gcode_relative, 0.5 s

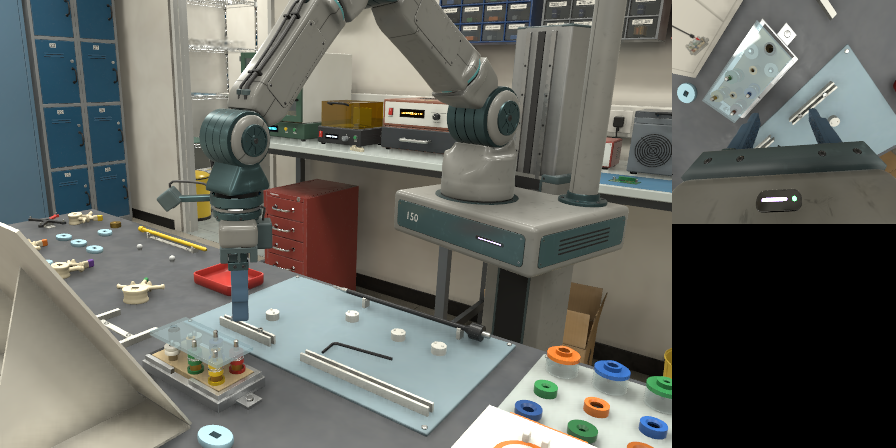R 628 79 80, 0 0 -100, -41 -91 0, 70. Camera 922 724 385, -56 -79 -27, -82 57 2

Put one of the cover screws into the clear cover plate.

G91 G1 X-27.8 Y-11.4 Z-1.0 A0.0 B-0.3 C19.9 S70.2
